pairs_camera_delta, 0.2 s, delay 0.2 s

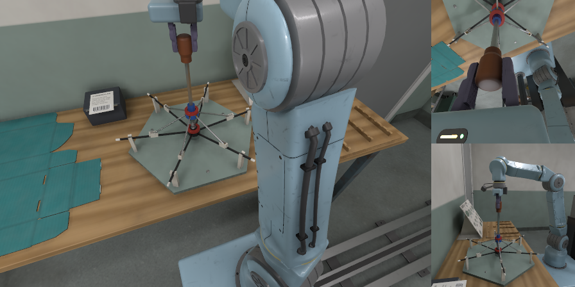R -54 -223 472, 0 67 75, 100 -3 3, 31. Base. Camera 1267, 0 -66 -75

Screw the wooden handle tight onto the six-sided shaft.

position x=+0 y=+1 z=-1 rotation rx=+0.0 ry=+3.7 rz=+3.6 grip=-5 | base forward=+0 left=+0 turn_left=+0.0
